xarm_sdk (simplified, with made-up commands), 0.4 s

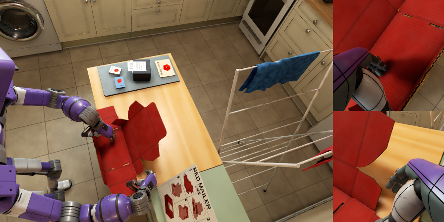R 581 -219 844, -25 49 -83, 95 29 -12, 62, tips 15 8 125, 21 86 126, 4 86 126, -12 86 122. L 433 44 838, -34 13 -93, -87 32 37, 96, tips 14 17 121, 21 -106 124, 4 -103 126, -13 -107 122. Base. Camera 486 -489 1986, 26 45 -86, 94 -33 11
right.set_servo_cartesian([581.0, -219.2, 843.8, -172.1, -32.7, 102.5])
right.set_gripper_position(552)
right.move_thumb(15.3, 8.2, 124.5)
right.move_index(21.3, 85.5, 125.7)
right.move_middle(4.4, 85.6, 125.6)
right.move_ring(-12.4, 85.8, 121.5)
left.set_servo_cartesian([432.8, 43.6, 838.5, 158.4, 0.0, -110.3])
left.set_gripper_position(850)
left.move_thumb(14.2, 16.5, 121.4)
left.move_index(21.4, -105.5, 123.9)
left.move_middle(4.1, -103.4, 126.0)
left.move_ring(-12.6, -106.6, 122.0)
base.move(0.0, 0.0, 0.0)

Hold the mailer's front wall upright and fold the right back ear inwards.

right.set_servo_cartesian([563.6, -183.9, 845.8, -172.9, -32.5, 107.9])
right.set_gripper_position(553)
right.move_thumb(15.2, 8.6, 124.5)
right.move_index(21.3, 85.9, 125.7)
right.move_ring(-12.4, 86.2, 121.5)
left.set_servo_cartesian([431.6, 45.1, 824.6, 157.6, -0.2, -110.3])
left.set_gripper_position(825)
left.move_thumb(15.5, -3.0, 126.8)
left.move_middle(4.0, -117.9, 123.5)
base.move(0.1, 0.0, 0.0)
